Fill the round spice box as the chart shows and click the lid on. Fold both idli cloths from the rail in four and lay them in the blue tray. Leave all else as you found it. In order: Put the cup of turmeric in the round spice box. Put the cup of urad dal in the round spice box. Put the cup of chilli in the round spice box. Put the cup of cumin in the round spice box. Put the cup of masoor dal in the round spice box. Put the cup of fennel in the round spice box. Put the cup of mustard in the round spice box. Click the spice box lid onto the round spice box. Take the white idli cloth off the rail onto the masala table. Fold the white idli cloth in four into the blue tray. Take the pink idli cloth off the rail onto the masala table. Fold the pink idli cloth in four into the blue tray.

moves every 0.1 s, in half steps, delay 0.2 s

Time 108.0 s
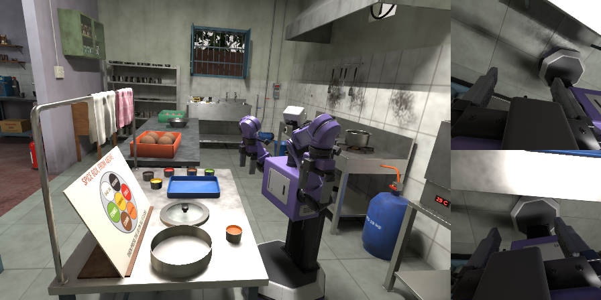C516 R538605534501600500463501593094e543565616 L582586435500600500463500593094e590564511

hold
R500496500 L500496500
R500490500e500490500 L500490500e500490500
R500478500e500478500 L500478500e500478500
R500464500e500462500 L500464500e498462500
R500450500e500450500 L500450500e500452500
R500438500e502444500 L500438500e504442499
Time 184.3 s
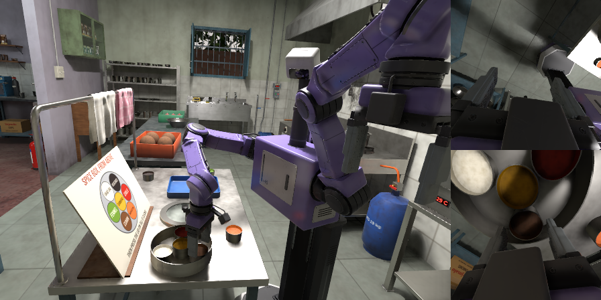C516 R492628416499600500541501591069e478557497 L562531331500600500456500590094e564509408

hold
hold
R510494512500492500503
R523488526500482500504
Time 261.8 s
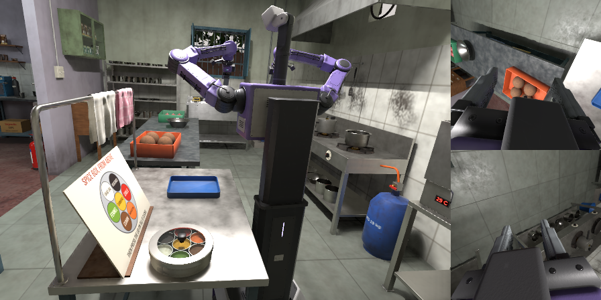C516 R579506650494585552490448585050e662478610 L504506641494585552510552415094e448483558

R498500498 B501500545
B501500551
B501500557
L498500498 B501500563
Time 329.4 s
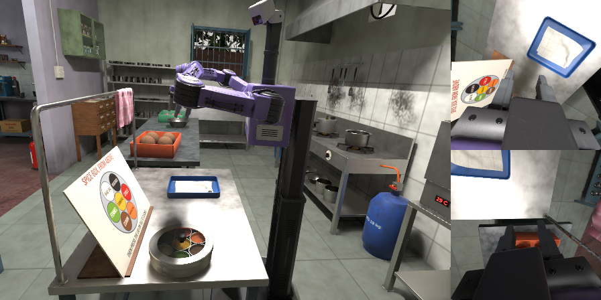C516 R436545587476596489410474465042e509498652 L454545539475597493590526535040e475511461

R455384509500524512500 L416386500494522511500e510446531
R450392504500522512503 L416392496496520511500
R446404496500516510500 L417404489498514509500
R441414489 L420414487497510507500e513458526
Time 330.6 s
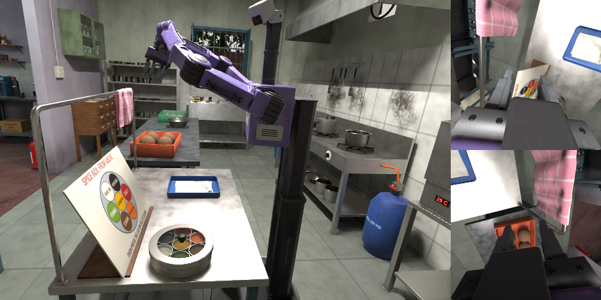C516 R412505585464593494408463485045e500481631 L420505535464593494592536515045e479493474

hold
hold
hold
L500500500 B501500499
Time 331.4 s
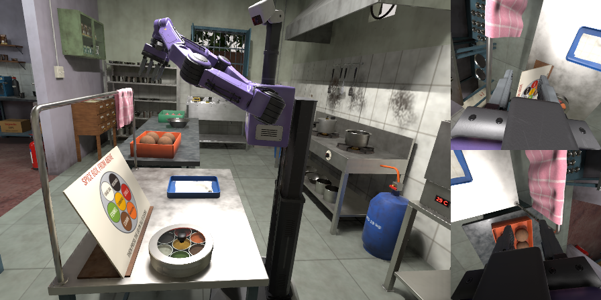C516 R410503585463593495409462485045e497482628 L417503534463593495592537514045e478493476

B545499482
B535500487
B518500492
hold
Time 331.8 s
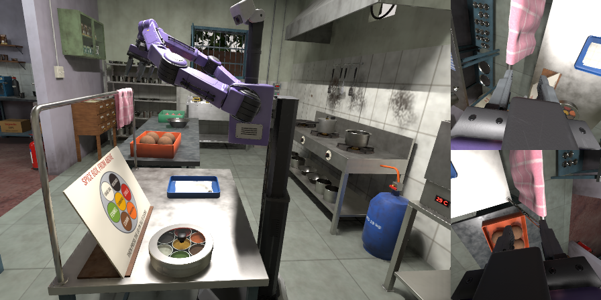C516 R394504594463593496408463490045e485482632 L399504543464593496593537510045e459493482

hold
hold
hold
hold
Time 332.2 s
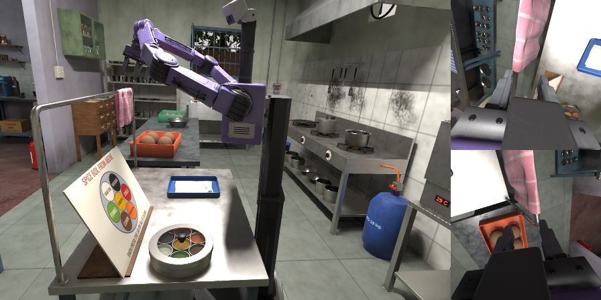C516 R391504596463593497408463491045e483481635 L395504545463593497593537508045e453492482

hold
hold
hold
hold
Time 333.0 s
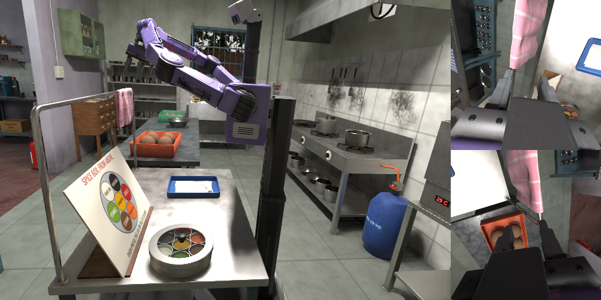C516 R392503596463593497408462491045e482481633 L397503545463593497592537508045e453493483

R489504498 L491504498
R486502492 L489502496
R475508488500500498500 L479508496500500498500
R461516487500498498500 L464516495499498496500
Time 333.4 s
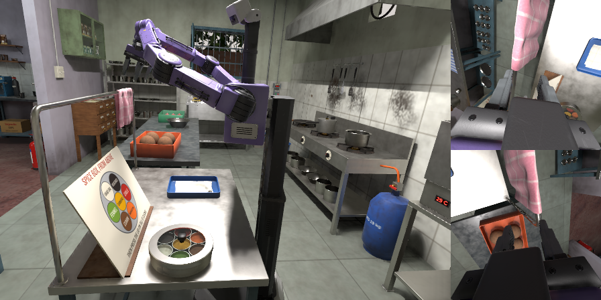C516 R391504596463593497408463491045e482482633 L395504545464593497593537509045e453493483

R451526487499498496500 L454526495501498494500
R449534487 L452532493
R455536488502498498500 L458536494501498496500
R463538489502498498500 L466538494
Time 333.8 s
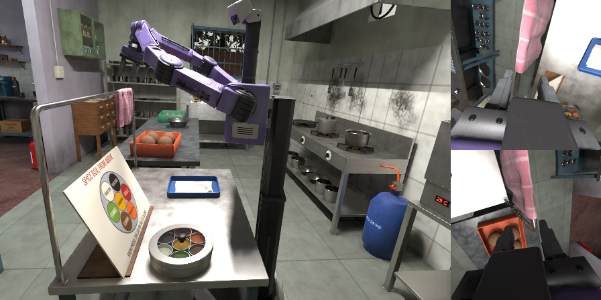C516 R386506594464593496407464491045e478483628 L391506544465594496593535509045e453494486

R470538492 L473538495500498498500e492526514
R475542495 L477540496500498498500
R479542498 L479544498
R482542499 L484542499
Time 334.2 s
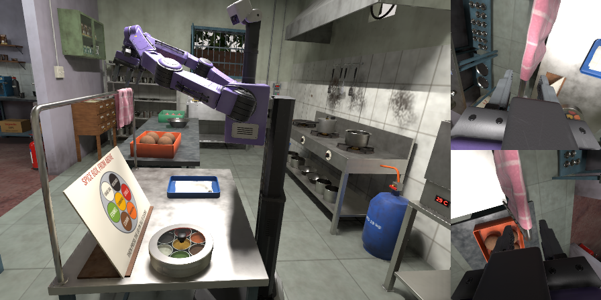C516 R379513592466594496407466489045e473486622 L385512543467594496594533510045e452497489

R485538499 L487540498
R489534498 L489534498
R491530498 L491530498
R491526498 L492526500
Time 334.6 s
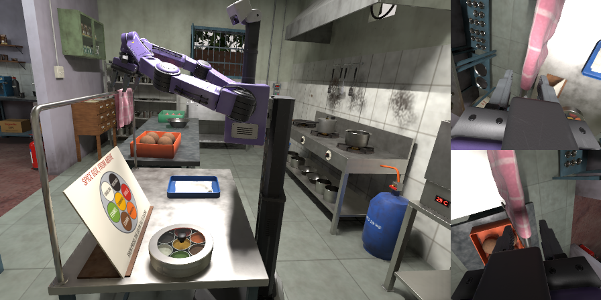C516 R376519592466594496407466489045e471489621 L382519543468595496594532510045e451501489

R492522500 L494522499
R494518499 L494518501
R496512501
L498506500
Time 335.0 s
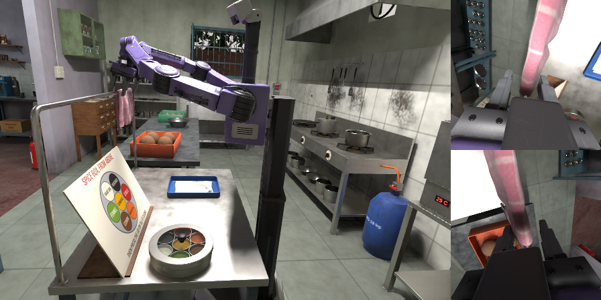C516 R375523592466594496407466489045e471491621 L380523543468595496594532511045e450503488

hold
hold
hold
R500500500500500500497 L500500500500500500497
L502500500500500500496
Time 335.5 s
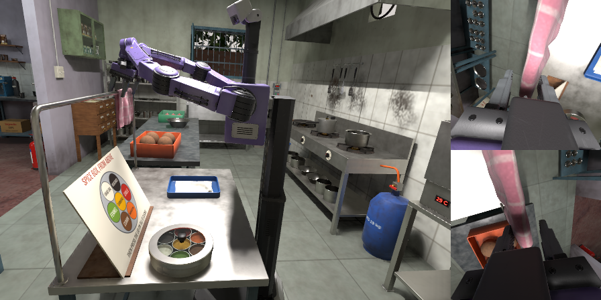C516 R374524592466594496407466489045e470491621 L380524543468595496594532511045e450504488

R502500498500500500497
L502500500500500500497
R502500500500500500497
R500498500 L500500498500500500497
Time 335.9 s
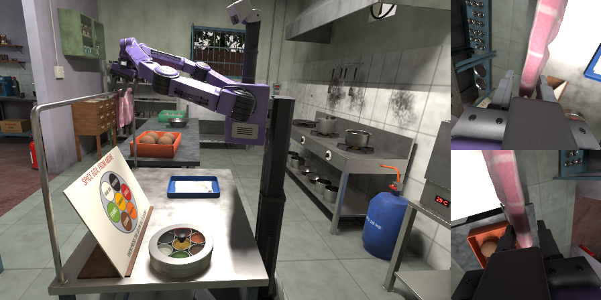C516 R374525592466594496407466489039e470491621 L380524543468595496594532511038e450504488

R500498500500500500497
L500500500500500500497
R500500500500500500497
L500500500500500500497
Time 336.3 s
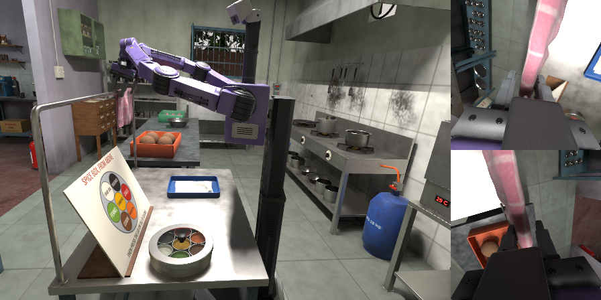C516 R374524592466594496407466489033e470491621 L380525543468595496594532510032e450504487

R500500500500500500497
L500498500500500500497
R500500500500500500497
L500498500500500500497
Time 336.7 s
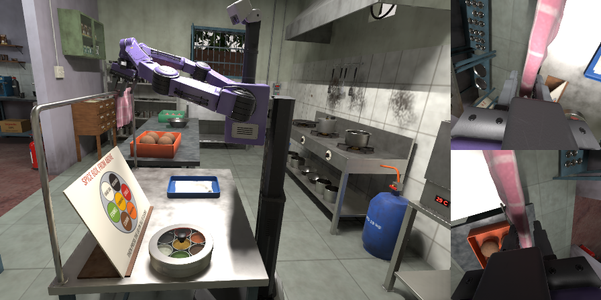C516 R374524592466594496407466489027e470491621 L380525543468595496594532510026e450504487

R500500500500500500497 L500500500
L498500498500500500497
R498500498500500500497
R496500499 L496500499500500500497
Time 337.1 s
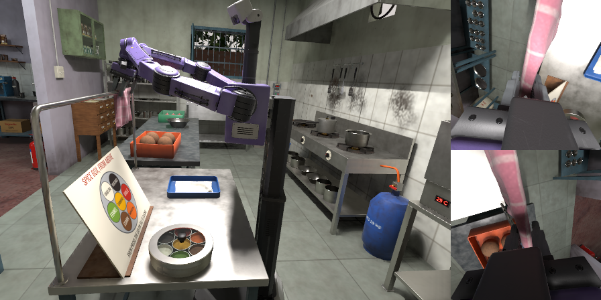C516 R375524592466594496407466490022e470491621 L380524543468595496594532510021e450504488

R494500499500500500497
hold
hold
R494500499500500500496
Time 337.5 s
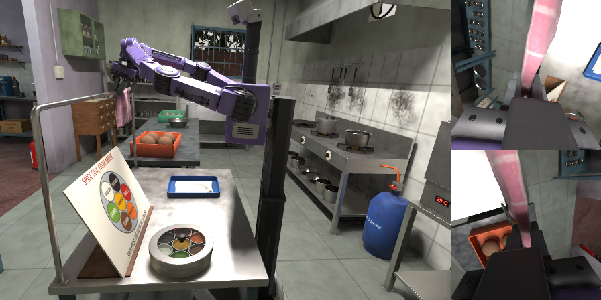C516 R375524592466594496407466490018e470491621 L381524543468595496594532510019e450504488

R494500499500500500509
hold
hold
hold
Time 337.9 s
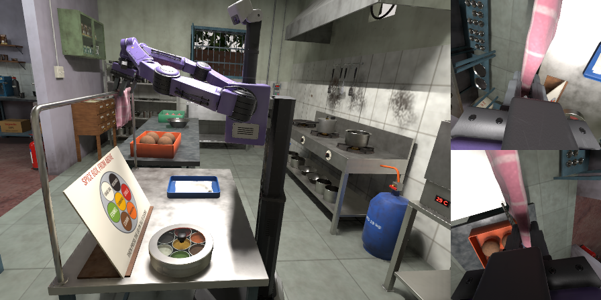C516 R375524592467594496406466490019e470491621 L381524543468595496594532510019e450504488

hold
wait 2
R496502499 L495502497
Re502506508 L498502498
R498502498 L500504498
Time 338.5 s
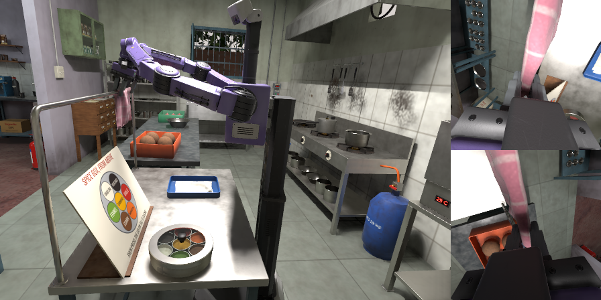C516 R375524592467594496406467490019e470491621 L381524543468595496594532510019e450504488

R500502500 Le499508494
L502502498
R502500500 L502500500
R502498500 L504496499
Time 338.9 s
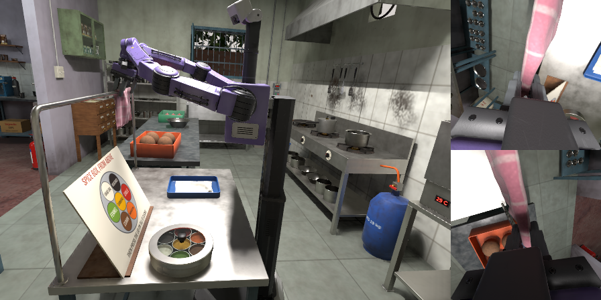C516 R375524592466594496406466490019e470492622 L381524543468595496594532511019e450504487

R502496500
R504494499 L504494499
L504492499
R504492499
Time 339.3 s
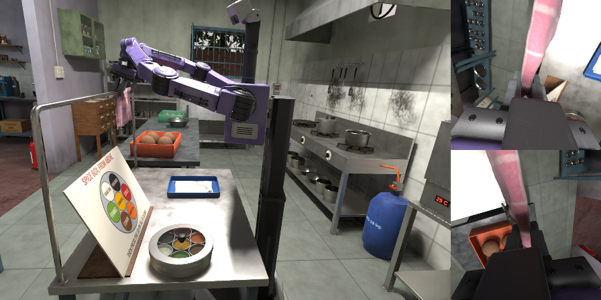C516 R375524592467594496406466490019e471492622 L381524543468595496594532510019e450504487

R504492499 L504490501
R504492499 L504492501
R504492499 L504492501
R504492501 L504492499
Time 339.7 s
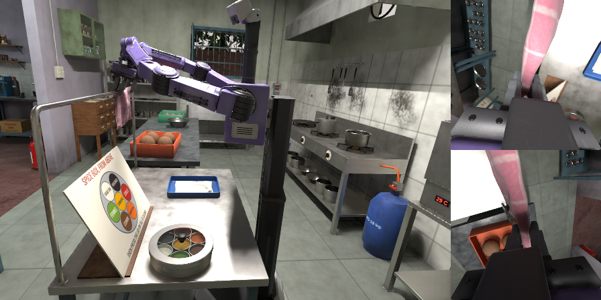C516 R376524592467594496406466490018e471491622 L381523543468595496594532510019e450504487

R504492501 L504492499
R504492501 L504492499
L504494499
R504492499 L504494499
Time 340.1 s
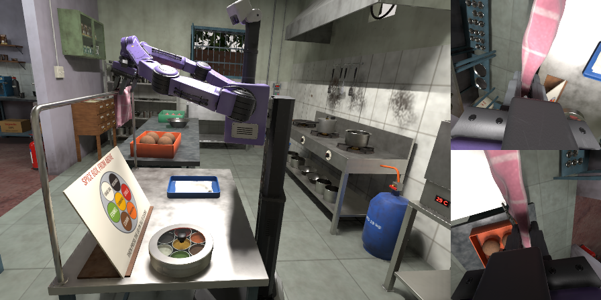C516 R376523592467594496406466490018e471491622 L381523543468595496594532510019e450503487

L504494501
R504492499 L504492501
R504492499 L504492501
R504492501 L504492499
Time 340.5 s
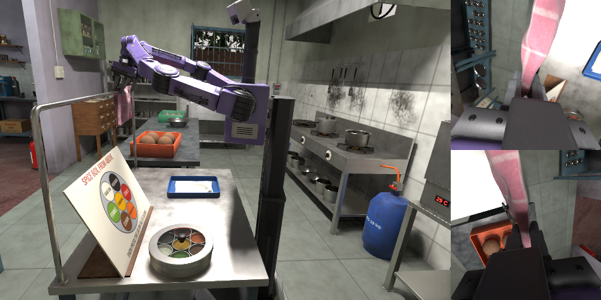C516 R376522592467594496406466490018e471490622 L382522543468595496594532511019e450503487

R504492501 L504492499
R504494501 L504494499500500500497
R504494499500500500497 L504494499500500500496
R502494500500500500496 L504494499
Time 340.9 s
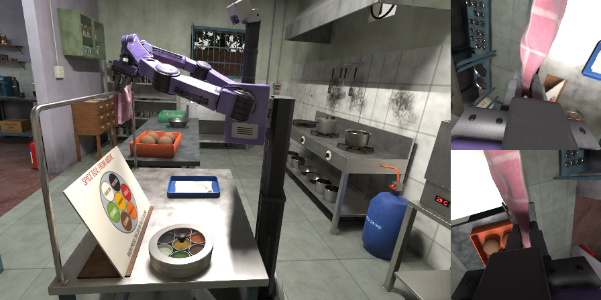C516 R377521592466594496406466490018e471490622 L382521543468595496594532510018e450502487

R502494500 L502496502500500500497
R502496500500500500497 L502496502
R504494499 L502496502
R502496502500500500497 L502494500500500500496
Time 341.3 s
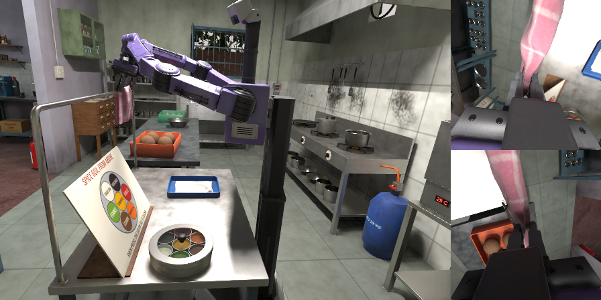C516 R377520592466594496407466490011e472490622 L382520543468595496594532510014e451502487

R502496502 L502494500500500500509
R500500500500500500497 L502496500500500500497
hold
hold
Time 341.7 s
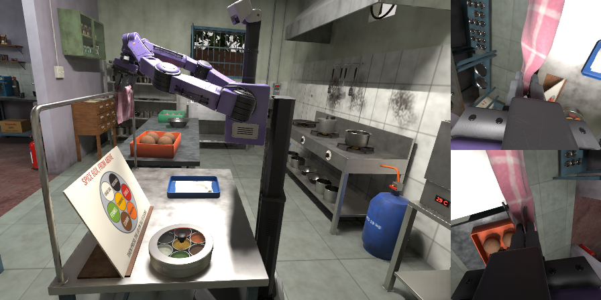C516 R377519592466594496407466490006e472489623 L383519543468595496594532510014e451501487

hold
hold
R500500500500500500509 L500500500500500500509
hold
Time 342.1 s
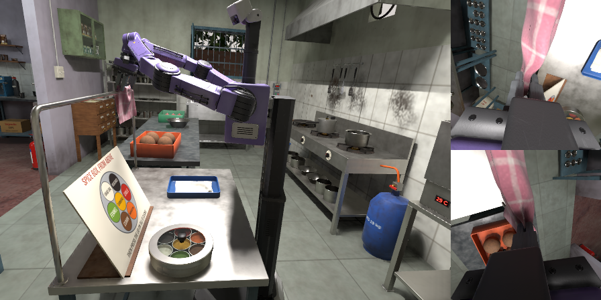C516 R378519592466594496407466490002e472489623 L383519543468595496594532510013e451501487

hold
hold
hold
hold
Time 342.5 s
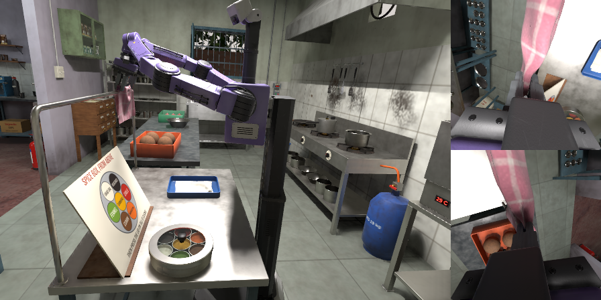C516 R378519592466594496407466490003e472489623 L383519543468595496594532510014e451501487

hold
hold
hold
hold
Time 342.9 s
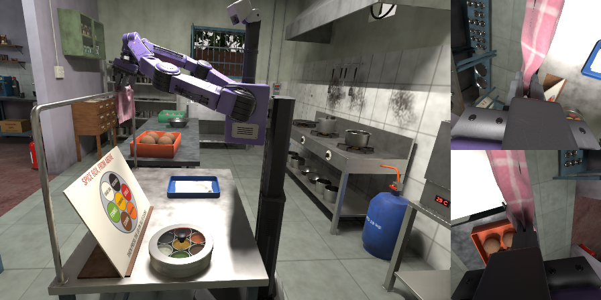C516 R378519592466594496407466490003e472489623 L383519543468595496594532510014e451501487

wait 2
R500498500 L500498500
L500496500
R500496500
R502496500 L502496500
R502496500 L502496500
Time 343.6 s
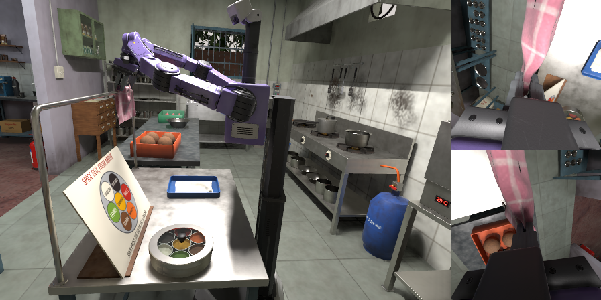C516 R377519592466594496407466490003e472489623 L383519543468595496594532510014e451501487

R502496500 L502496500
R502496500 L502496500
hold
hold
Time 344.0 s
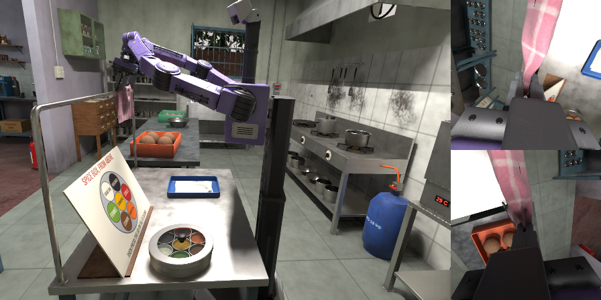C516 R378518592466594496407466490003e472489623 L383518543468595496594532510014e451500487

hold
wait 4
R500500500500500500504 L500498500500500500504
hold
L500498500500500500504
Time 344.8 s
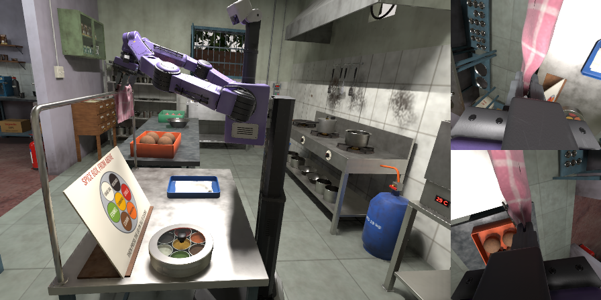C516 R378518592466594496407466490003e472489623 L383518543468595496594532510014e451500487

hold
hold
hold
hold
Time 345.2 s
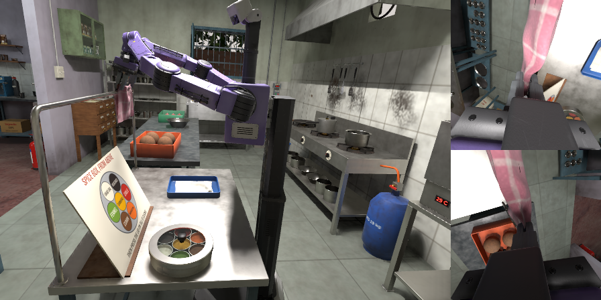C516 R378518592466594496407466490002e472489622 L383518543468595496594532510012e451500488

hold
R504492501500500500506 L504494499500500500506
R506486501 L506488501
R508478500 L508480500
R510474500 L510474500e503492507
